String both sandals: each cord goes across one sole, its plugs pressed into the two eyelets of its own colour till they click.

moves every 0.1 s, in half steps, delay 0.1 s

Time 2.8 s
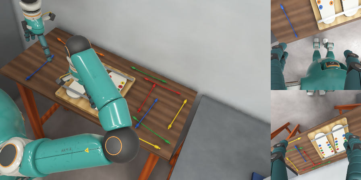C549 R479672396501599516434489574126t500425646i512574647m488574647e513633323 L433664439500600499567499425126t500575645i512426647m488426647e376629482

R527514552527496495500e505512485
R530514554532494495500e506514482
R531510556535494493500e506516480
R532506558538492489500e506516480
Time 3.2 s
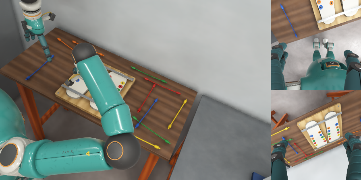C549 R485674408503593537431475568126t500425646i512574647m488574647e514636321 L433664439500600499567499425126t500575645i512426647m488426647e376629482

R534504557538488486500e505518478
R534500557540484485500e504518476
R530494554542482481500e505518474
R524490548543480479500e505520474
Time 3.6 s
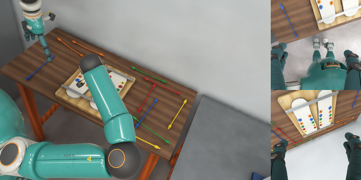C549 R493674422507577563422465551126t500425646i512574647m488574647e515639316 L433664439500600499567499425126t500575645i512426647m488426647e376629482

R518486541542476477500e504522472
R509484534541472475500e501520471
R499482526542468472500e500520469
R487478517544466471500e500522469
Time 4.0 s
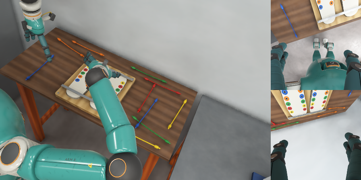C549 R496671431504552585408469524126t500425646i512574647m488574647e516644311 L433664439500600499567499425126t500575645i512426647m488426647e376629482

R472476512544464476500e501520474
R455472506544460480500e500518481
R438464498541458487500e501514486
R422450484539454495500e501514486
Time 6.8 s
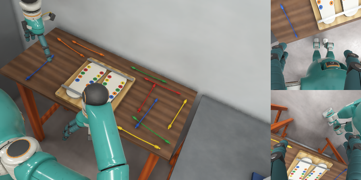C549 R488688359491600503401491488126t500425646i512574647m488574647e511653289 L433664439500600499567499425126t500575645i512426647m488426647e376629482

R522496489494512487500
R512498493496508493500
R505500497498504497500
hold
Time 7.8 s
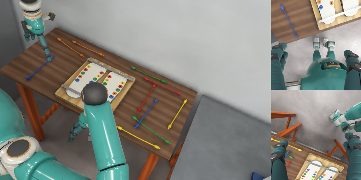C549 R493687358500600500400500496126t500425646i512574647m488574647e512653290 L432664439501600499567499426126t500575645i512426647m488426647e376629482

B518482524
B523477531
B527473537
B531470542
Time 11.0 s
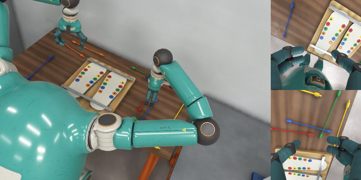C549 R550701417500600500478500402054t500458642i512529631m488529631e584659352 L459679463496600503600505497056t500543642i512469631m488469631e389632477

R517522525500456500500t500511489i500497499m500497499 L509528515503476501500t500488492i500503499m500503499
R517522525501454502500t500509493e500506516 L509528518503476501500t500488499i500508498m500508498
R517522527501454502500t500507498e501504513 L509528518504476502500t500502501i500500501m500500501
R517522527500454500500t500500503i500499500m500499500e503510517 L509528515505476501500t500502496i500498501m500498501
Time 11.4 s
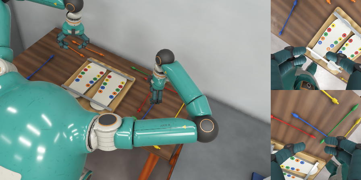C549 R555706424500600500517500401036t500472629i512525630m488525630e585662357 L461686468493600505598506518038t500530635i512474630m488474630e391633478

R518522526500454500500t500503501i500493498m500493498 L508526514505478501500t500502495
R518522526500454500500t500503499i500499500m500499500 L507524515504480500500t500499497i500500499m500500499
R518522526501454502500 L507524515503480501500t500494499i500506498m500506498
R515522526501456502500i500503501m500503501 L506522513503482501500t500500499i500499500m500499500
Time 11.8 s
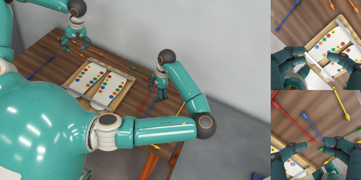C549 R558710429500600500546500411031t500474630i512522630m488522630e586664361 L462691471492599506594506533042t500531630i512472630m488472630e393634478

R515522526500456500500 L507520512503484501500t500500499
R517522525500454500500 L506518510503484501500
R518522526500454500500 L505516509503486501500
R518522526501454502500 L505514509503488501500
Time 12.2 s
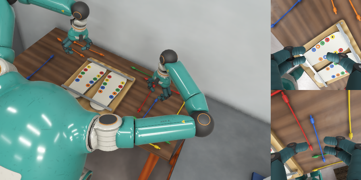C549 R562715435500600499573500432032t500475629i512524630m488524630e586668365 L463695473490599507589506544042t500530629i512471631m488471631e395635479

R515522526501454502500 L504512507503490501500
R515524526502456499500 L501510506503490501500
R514528524500460500500 L501510506502492499500
R514532520500466500500 L503510505502494499500
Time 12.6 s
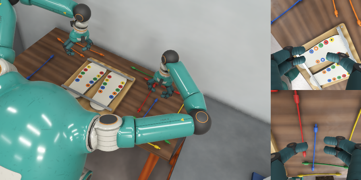C549 R566720441500600500592500460032t500475629i512524630m488524630e586671369 L464698475489599508585506552042t500530629i512471631m488471631e397636480

R509536511500480500500 L502506503500496500500
R505538504500490500500 L501500502500498500500
R501532502e501502497
R500524500e501502497
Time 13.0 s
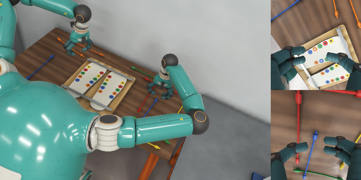C549 R567728443500600499596500473032t500475629i512524630m488524630e586675371 L464699476489599508584505554042t500530629i512471631m488471631e397636480

R500512500e501502497
hold
hold
hold
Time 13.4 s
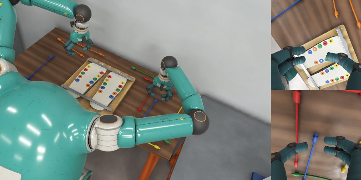C549 R567730443500600500596500473032t500475629i512524630m488524630e586675371 L464699476489599508584505554042t500530629i512471631m488471631e397636480

R499520503t500505500i500496500m500496500
R498538504502502499500t500506500i500495500m500495500
R498540504i500495500m500495500
R500532500i500495500m500495500
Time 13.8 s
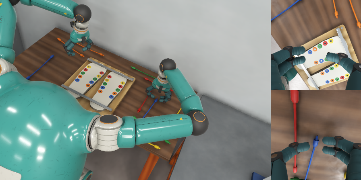C549 R567736444500600500596500472024t500480629i512520630m488520630e586677371 L464699476489599508584505554042t500530629i512471631m488471631e397636480

R500518500t500502500i500495500m500495500
Rt500502500i500495500m500495500
Rt500503500i500495500m500495500
Rt500504500i500495500m500495500
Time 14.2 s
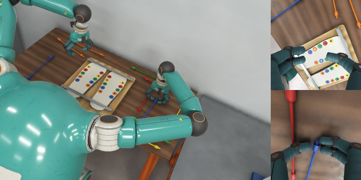C549 R567739444500600500596500472016t500482630i512515630m488515630e586679371 L464699476489599508584505554042t500530629i512471631m488471631e397636480

Rt500504500i500495500m500495500
Rt500504500i500495500m500495500
Rt500499500i500501500m500495500
Rt500501498i500499499m500499499
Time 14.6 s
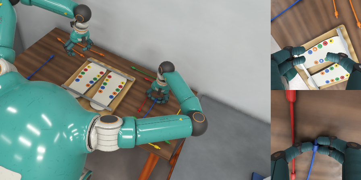C549 R567739444500600500596500472008t500485630i512510631m488510631e586679371 L464699476489599508584505554042t500530629i512471631m488471631e397636480

Rt500504497i500497498m500498498
Rt500507496i500495497m500497497
hold
Rt500506497i500495498m500495498
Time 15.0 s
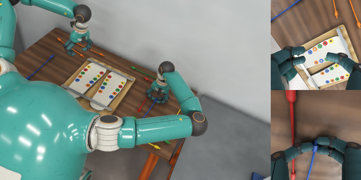C549 R567739444500600500596500472006t500486629i512510630m488509630e586679371 L464699476489599508584505554042t500530629i512471631m488471631e397636480

R500496500 L500504500
R499472498 L499520498
R498444497i500495498m500495497 L499534498
R495418491 L499526498
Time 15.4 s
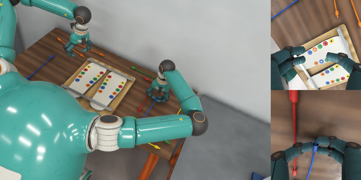C549 R567735444500600501596500472006t500486629i512510630m488509630e586678371 L464702475489599508584505554042t500530629i512471631m488471631e397637481

R489398486
R482390483498506501500
R476390487497514499500
R461392498499526498500e489458528
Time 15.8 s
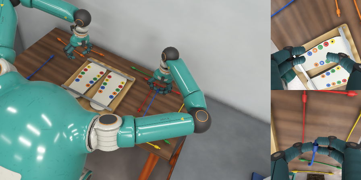C549 R564713440500600500595500469006t500486629i512509630m488509630e586670370 L464704475489599508584505554042t500530629i512471631m488471631e397638481

R449396508498536497500e483444538 Le500494496
R439402516498546497500e474426546
R433408521499552494500e465414547
R426418521499560494500e458414546
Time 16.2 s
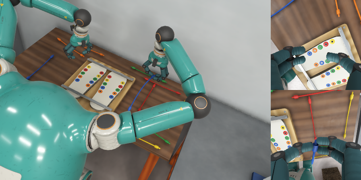C549 R552690442502600499582498443006t500486629i512509630m488509630e582658377 L464704475489599508584505554042t500530629i512471631m488471631e397637481

R417430517499566494500e452416541
R409454513500568493500e451428539
R403476509502568492500e453446542
R402492508502570492500
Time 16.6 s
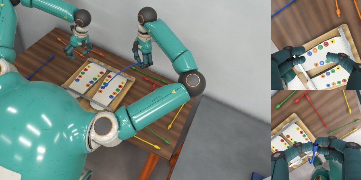C549 R533678445506600496545494411006t500486629i512509630m488509630e572640387 L464704475489599508584505554042t500530629i512471631m488471631e397637481

R402498508504570491500
R404500507504568491500
R407500505504566491500
R419502505505558492500
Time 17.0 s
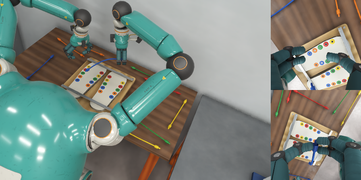C549 R512677446509599494495494400006t500486629i512509630m488509630e561632397 L464704475489599508584505554042t500530629i512471631m488471631e397637481

R434504503503548493500
R453504503502536496500
R469504502502524499500
R485502502502512499500
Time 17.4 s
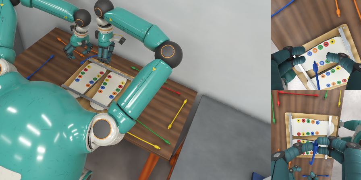C549 R498678446511599492463497407006t500486629i512509630m488509630e550627404 L464704475489599508584505554042t500530629i512471631m488471631e397637481

R496500500
hold
hold
R500500500
hold
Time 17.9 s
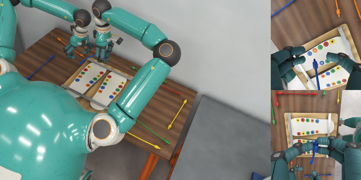C549 R497678447511599492460497408006t500486629i512509630m488509630e549626405 L464704475489599508584505554042t500530629i512471631m488471631e397637481

L504502495t500494500i500505500m500505500
L511508487501498502500
Rt500505498m500494496 L518512480i500505500m500505500
L521514476501498502500i500505500m500505500
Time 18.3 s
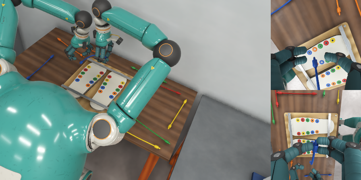C549 R497678447511599492460497408006t500486629i512509630m488509630e549626405 L466705473488599509584506554033t500525629i512475631m488475631e399637481

L517514478501498502500t500499500i500505500m500505500
L512514481t500498500i500505500m500505500
L510512485t500497500i500505500m500505500
L507510489t500497500i500505500m500505500
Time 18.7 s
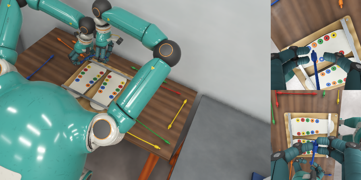C549 R497678447511599492460497408006t500486629i512509630m488509630e549626405 L470708468487599509583506555024t500523629i512481631m488481631e406637481

L505508492t500496500i500505500m500505500
L501504497500498500500t500496500i500505500m500505500
L500500500t500496500i500505500m500505500
L500498500500500500500t500496500i500505500m500505500
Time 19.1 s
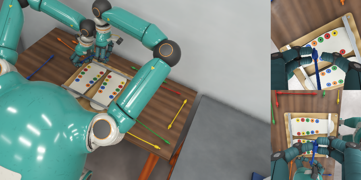C549 R497678447511599492460497408006t500486629i512509630m488509630e549626405 L470709467487599509583506556015t500519629i512486631m488486631e407638481

Lt500496500i500505500m500505500
Lt500496500i500505500m500505500
Lt500495500i500505500m500505500
Lt500500499i500501500m500501500
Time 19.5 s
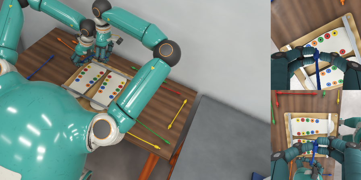C549 R497678447511599492460497408006t500486629i512509630m488509630e549626405 L470709467487599509583506556006t500515630i512491631m488492631e407637481

Lt500498498i500503498m500501499
Lt500496497i500505496m500502498
Lt500493496i500506496m500504497
Lt500494497
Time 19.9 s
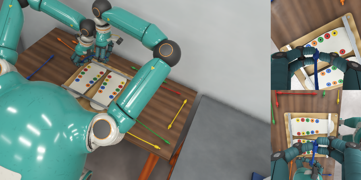C549 R497678447511599492460497408006t500486629i512509630m488509630e549626405 L470709467487599509583506556003t500513629i512492631m488494630e407637481

Lt500494497i500507496m500504498
Lt500494498m500503499
R495510499501502502500 L496506498496512500500t500496499i500506497m500501500
R485528495505504504500 L493516492486534499500t500497499
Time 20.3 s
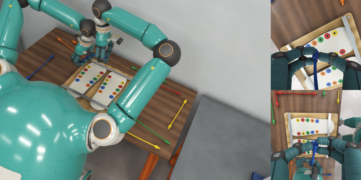C549 R497679446511599492460497409006t500486629i512509630m488509630e549627405 L470710467487599508585507553001t500512629i512491631m488496629e406638481

R475546489508506509500 L489526490478552499500
R467562487510510513500 L487532487475562497500e475534517
R465566488510510513500 L485538483473566493500e473536517
R466560490509508511500 L484548477474566492500
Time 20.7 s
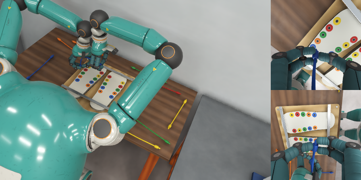C549 R491690444504600497455499411006t500486629i512509630m488509630e551629405 L468715465490599497598510516001t500512629i512491631m488496629e403643484

R472550491508508509500 L484550477480556491500t500496498i500507496
R479540492504506507500 L488546479486540492500t500495498i500508496m500502500
R487524494503504505500i500495497m500495498 L493532485492522495500t500496498i500507496m500501500
Lt500497499
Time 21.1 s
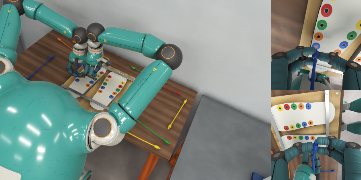C549 R485700443498600502450501413006t500486629i512509630m488509630e552632407 L465726460493599487598504478001t500512629i512491631m488496629e399652487

R500502500
L500500500
hold
L499506503498500501500
L499516503492500502500
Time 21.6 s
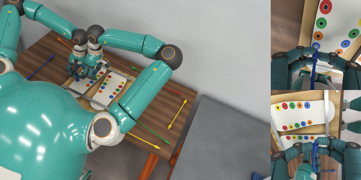C549 R485700443497600503450501414006t500486629i512509630m488509630e553633407 L465727459493599487597503477001t500512629i512491631m488496629e398653488

L500520500492500502500
L498516497
L500512496
L501510497
